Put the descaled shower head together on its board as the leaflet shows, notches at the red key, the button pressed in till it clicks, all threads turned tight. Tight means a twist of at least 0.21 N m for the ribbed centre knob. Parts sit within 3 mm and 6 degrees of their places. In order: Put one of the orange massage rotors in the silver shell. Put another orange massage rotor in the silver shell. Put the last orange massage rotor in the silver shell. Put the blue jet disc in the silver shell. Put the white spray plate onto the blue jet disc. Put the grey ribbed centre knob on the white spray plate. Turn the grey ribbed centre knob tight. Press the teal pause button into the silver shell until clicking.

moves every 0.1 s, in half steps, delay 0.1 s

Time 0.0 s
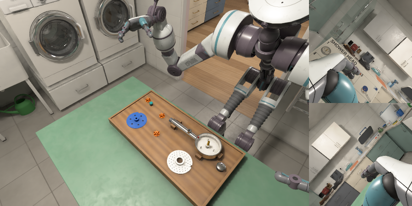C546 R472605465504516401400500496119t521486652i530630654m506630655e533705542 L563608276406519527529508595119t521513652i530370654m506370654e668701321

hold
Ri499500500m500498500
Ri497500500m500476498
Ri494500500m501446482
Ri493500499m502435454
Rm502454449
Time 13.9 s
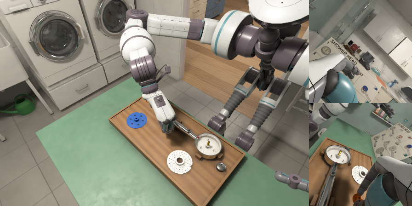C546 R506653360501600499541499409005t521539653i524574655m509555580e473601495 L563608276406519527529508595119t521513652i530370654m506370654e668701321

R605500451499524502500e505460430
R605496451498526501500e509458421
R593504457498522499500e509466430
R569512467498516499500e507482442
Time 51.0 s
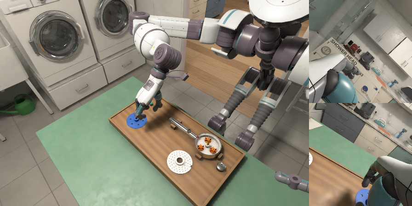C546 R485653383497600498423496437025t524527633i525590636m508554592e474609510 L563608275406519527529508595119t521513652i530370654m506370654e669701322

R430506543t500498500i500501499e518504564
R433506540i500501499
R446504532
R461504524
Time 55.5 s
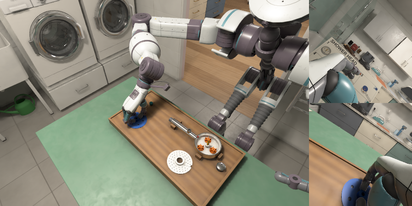C546 R469670387496600497422495437007t524537632i527575634m509554589e477616521 L563608276406519527529508595119t521513652i530370654m506370654e669701322

Rm500500496
Ri500495499m500500496
R500490500m500500496
R500470500t500505499i501494498m500500496
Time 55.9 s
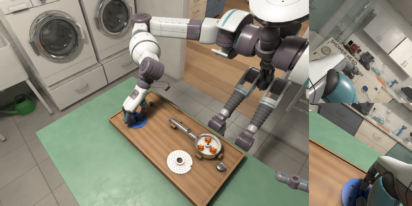C546 R470670387496600497422495437006t524537632i527574635m509554584e477616521 L563608276406519527529508595119t521513652i530370654m506370654e669701322

R502442499
R508422494500498500500i501494498m500501497
R532430483500488500500e496474486
R562458467500476500500e493478475
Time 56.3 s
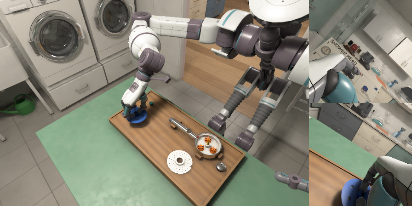C546 R471658387496600497423495436006t524537633i527574635m509555579e477614520 L563608276406519527529508595119t521513652i530370654m506370654e669701322

R585484455500470500500e489490459
R591494448500466500500e488496450
R593500449500464500500e489498448
R595500450501464498500e489492448
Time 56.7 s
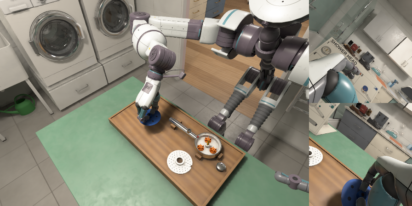C546 R488654377496600496439495421007t524537633i527574636m509555579e475611513 L563608275406519527529508596119t521513652i530370654m506370654e669701322

R595500450499466498500e491492441
R595500448499466498500
R595502450501464498500
R593502449501464498500e493500429
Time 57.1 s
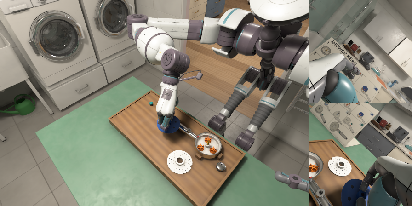C546 R508654366497600496461495408007t524537633i527574636m509555579e473609500 L563608276406519527529508595119t521513652i530370654m506370654e669700323

R593500449498466499500e495496427
R593500449498466499500e498494424
R593496449499466498500
R593498449501466498500
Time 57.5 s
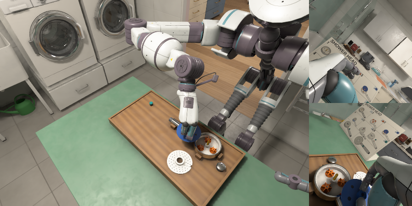C546 R527654355498600495485495401007t524537633i527574636m509555579e472609485 L563608276406519527529508595119t521513652i530370654m506370654e669701322

R581504456501470498500
R561508466499476498500e506502447
R535508481499486498500
R514502494
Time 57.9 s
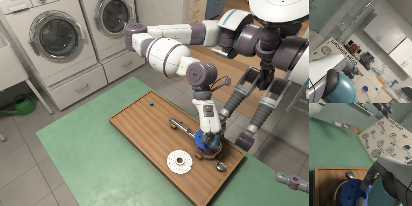C546 R542655347500600495504495400007t524537633i527574636m509555579e473609469 L563608275406519527529508596119t521513652i530370654m506370654e669701322

hold
hold
hold
R498502499500496500500
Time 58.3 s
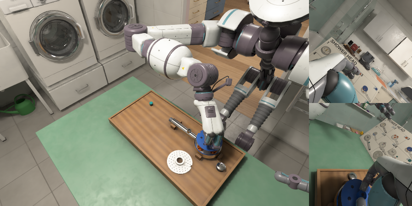C546 R543655347501600495505495400007t524537633i527574636m509555579e473609468 L563608276406519527529508595119t521513652i530370654m506370654e669701322

R496504499500492500500
R496508499500492500500
R498510499
R500510500500498500500
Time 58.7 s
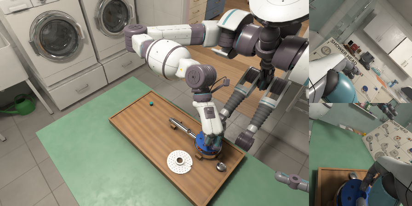C546 R543657346501600495510495401007t524537633i527574636m509555579e473610469 L563608276406519527529508595119t521513652i530370654m506370654e669701322

R500510500
R500510500
R500512500
R500512500
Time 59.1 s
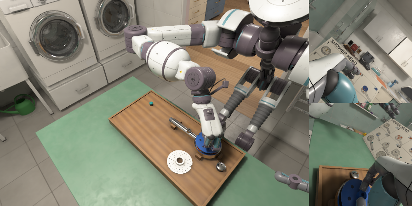C546 R543659346501600495510495401007t524537633i527574636m509555579e473611469 L563608276406519527529508595119t521513652i530370654m506370654e669701322

R500512500
R500510500
R500510500
R500510500
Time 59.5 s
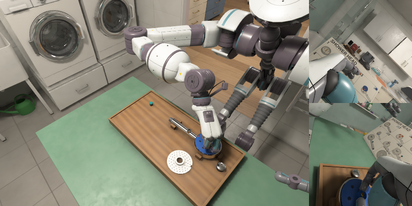C546 R543661346501600495510495401007t524537633i527574636m509555579e472613469 L563608276406519527529508595119t521513652i530370654m506370654e669701322

R500512500
R500508500
hold
hold
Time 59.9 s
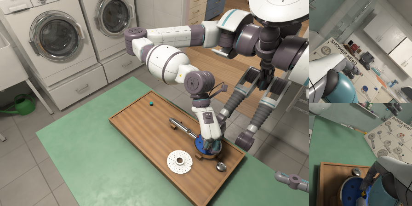C546 R543663346501600495510495401008t524537633i527574636m509556579e472614469 L563608276406519527529508595119t521513652i530370654m506370654e669701322

Rt501504499i501496498m500501500
Rt500501500i500499500m500501500
Rt500499500i500501500m500499500
Rm500499500
Rt500499500i500501500
R498498499
R496480499500508500500t500497500i500502500
R490464497500520500500t500494500i499507499m500500503e502472494
R481466494500536500500t500491501i498511499m500500507e504470487
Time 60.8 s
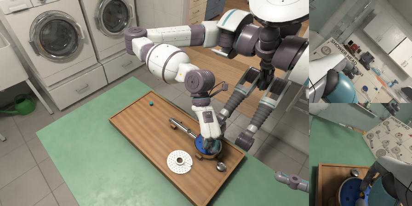C546 R542660346501600495506495400011t524534633i527577636m509555579e472614469 L563608276406519527529508595119t521513652i530370654m506370654e669701322

R475480492500550500500t500492501i498511500m500498509e504478480
R471494491499558502500t500497500m500499509e505486470
R469502491499560502500t500501499m500500506e507488462
R470504489499560502500m500501504e510488455
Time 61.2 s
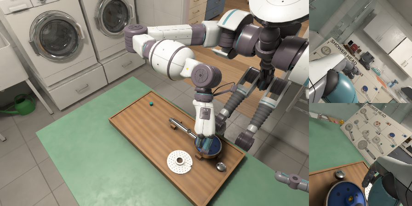C546 R537657345499600495471495404025t524526634i525589635m509553590e473609465 L563608276406519527529508595119t521513652i530370654m506370654e669701322

R468504488501560502500e512490447
R470504489501560502500e513492443
R469506491501560502500e516490442
R469506491501560502500e515490444
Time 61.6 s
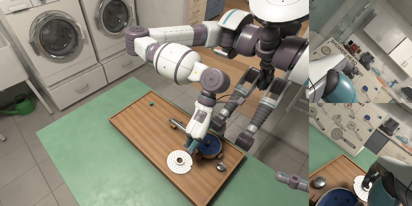C546 R530658343498600496434495425024t524527633i525589635m509554592e475607456 L563608276406519527529508596119t521513652i530370654m506370654e669701322

R469506491501560502500e518494441
R470506489501560502500e523476440
R470506489501560502500e527436446
R469506491501560502500e533418445
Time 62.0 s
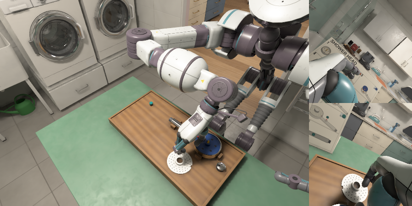C546 R524659341497600497409496459024t524527633i525589635m509554592e478605445 L563608276406519527529508596119t521513652i530370654m506370654e669701322

R471504493503556503500e537422448
R475504492501548502500e531436459
R481504494501536502500e526452468
R489500496502520501500e518466481
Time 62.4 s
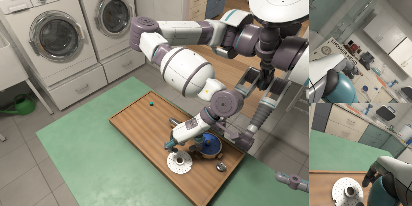C546 R518660340495600499400495495024t524527633i525589635m509554592e485590436 L563608275406519527529508596119t521513652i530370654m506370654e669701322

Re506488494
hold
R500502500
hold
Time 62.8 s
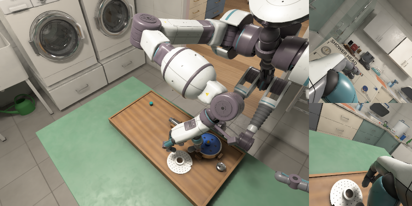C546 R517660339495600500400495500024t524527633i525589635m509554592e487587434 L563608276406519527529508595119t521513652i530370654m506370654e669701322

hold
R496508493500504500500e508496488
R493514483500508500500e514484481
R489522476500510500500e518484474
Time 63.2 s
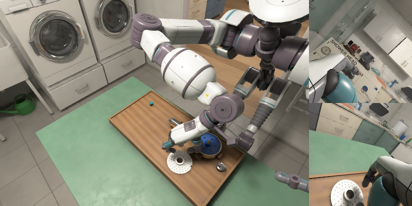C546 R517661338495600500400495502024t524527633i525589635m509554592e487586433 L563608276406519527529508595119t521513652i530370654m506370654e669701322

R489526474499510502500e517494472
R493532483499510502500e511504476
R496530493500508500500e512496481
R499524498e510490488
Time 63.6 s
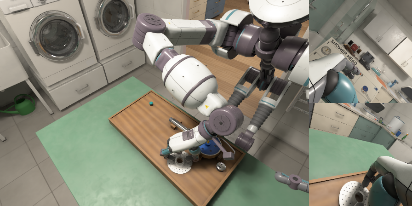C546 R515667334495600501401495509024t524527633i525589635m509554592e491585427 L563608275406519527529508596119t521513652i530370654m506370654e669701322

R498516499e511484491
R500510500e505490497
Re502496499
hold
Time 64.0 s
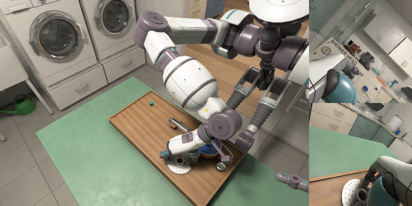C546 R515669334495600501401495510023t524528632i525589635m509554592e492582426 L563608276406519527529508595119t521513652i530370654m506370654e669701322

Rt500500501
Rt500501501i500498500
Rt500504501i501495500
Ri501495500
R498504501500502500500t500504500i501495500
Rt500498500i500495500
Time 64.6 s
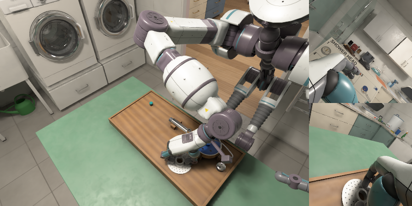C546 R515669334495600501401495510019t524530633i526585635m509554592e492582426 L563608276406519527529508595119t521513652i530370654m506370654e669701322

Ri500495500
R500502500t500499500i500500499
R500502500t500503500i500499499m500500499
R500504500t501505499i501497498m500499496
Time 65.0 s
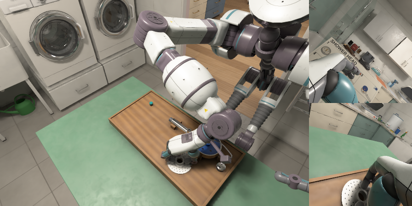C546 R515669334495600501401495511018t524529633i526581635m509554592e492582426 L563608276406519527529508595119t521513652i530370654m506370654e669701322

hold
Rt500503500i501495499m500500496
Rm500500496
Rm500500496
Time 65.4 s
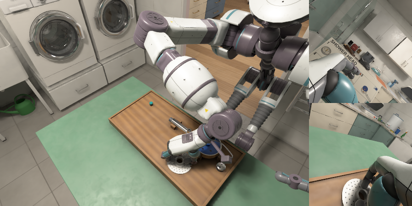C546 R515669334495600501401495511015t525532633i526581635m509553588e492583426 L563608276406519527529508595119t521513652i530370654m506370654e669701322

Rt500503499m500500496
hold
Rm500500496
hold
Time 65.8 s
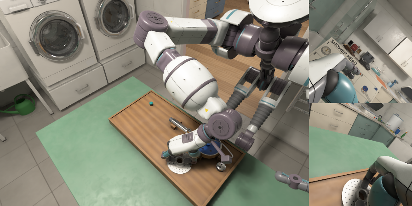C546 R515669334495600500401495511015t524532633i526581635m509554583e492582426 L563608276406519527529508595119t521513652i530370654m506370654e669701322

R498500501
R498484501m500502498
R500462500500498500500
R504438501500490500500t499501499i500496498e502462521
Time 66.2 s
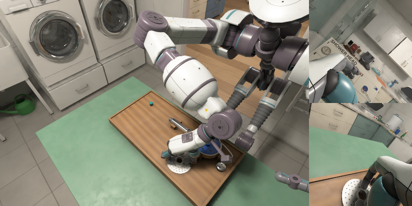C546 R515668334495600501401495511015t525533633i526581636m509554580e492582426 L563608275406519527529508595119t521513652i530370654m506370654e669701322

R509428505500478500500t499499499i500497499m500500502e498456533
R515444507500462500500m500499504e491464543
R518470510500448500500t500500499m500499504e482480553
R517490512500442500500t500502500e476492559
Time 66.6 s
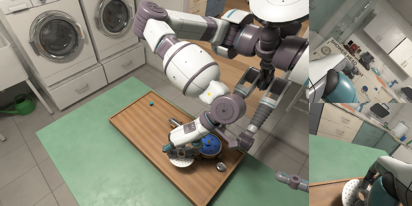C546 R517656334495600500400495496016t524531633i526581636m509555581e492574432 L563608276406519527529508595119t521513652i530370654m506370654e669701322

R520494510500440500500e472498563
R522498511501438498500t501503499i501496498m500501499e470508564
R524500511499438498500m500501498e469514566
R522502511499440498500t500503498i501495498m500501497e471514567
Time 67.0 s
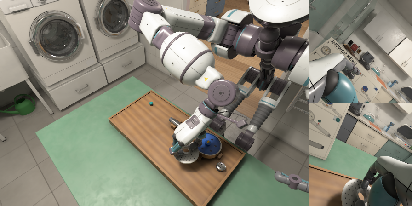C546 R521654336495600498411494455015t524532634i526581636m509555583e487574444 L563608276406519527529508595119t521513652i530370654m506370654e669701322

R520502510499440498500m500500497e474518565
R520502510499440498500m500500498e474524563
R520500510499440498500e477522562
R522500511499440498500e477524560
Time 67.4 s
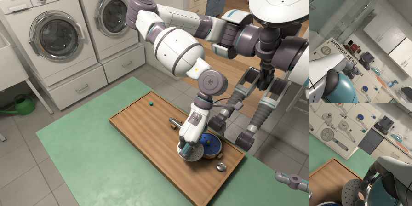C546 R525654338496600496438495422015t525533633i526581635m509555580e482577456 L563608276406519527529508595119t521513652i530370654m506370654e669701322

R522500511499440496500e481524555
R520502508501440496500e483522547
R519502508501440498500e488518538
R520502508499440498500e488524534
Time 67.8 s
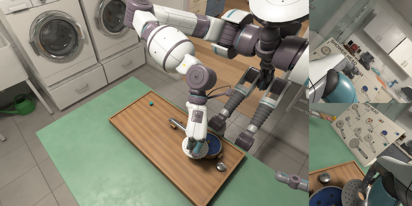C546 R529654340498600495476495403015t524533633i526581635m509555579e479580466 L563608276406519527529508595119t521513652i530370654m506370654e669701322

R520500508499440496500e490522524
R520500510501440496500
R520502508501438496500
R520502508501438496500
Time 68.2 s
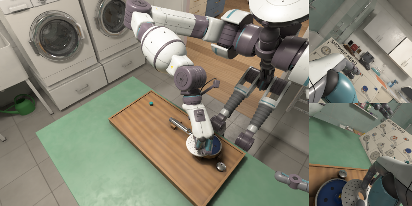C546 R534654342500600495518495402015t524533633i526581635m509555579e477584471 L563608276406519527529508595119t521513652i530370654m506370654e669701322

R520502508501440496500
R520500508501440498500e491550481
R520500508501440498500e494550471
R521500506501440498500e498552460
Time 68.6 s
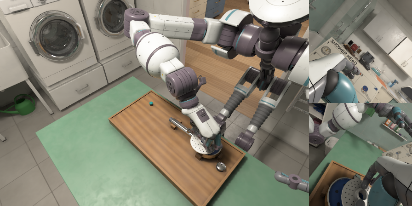C546 R538654344502600495558495418015t524533633i526581635m509555579e475594469 L563608276406519527529508595119t521513652i530370654m506370654e669701322

R521502506503442497500e501544454
R517506505503452497500 Le500500500
R513508504502464499500
R507512504502480499500e502514480
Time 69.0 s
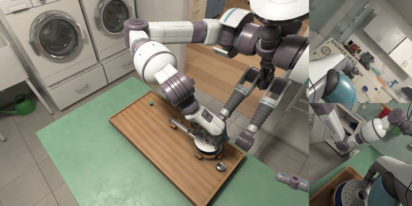C546 R542653345504600496585495447015t524533633i526581635m509555579e474602462 L563608275405519527529508596119t521513652i530370654m506370654e669700323

Re502494492
Rt499501499i500496499
Rt499500499i500497499m500500501
Rt499499499m500500503
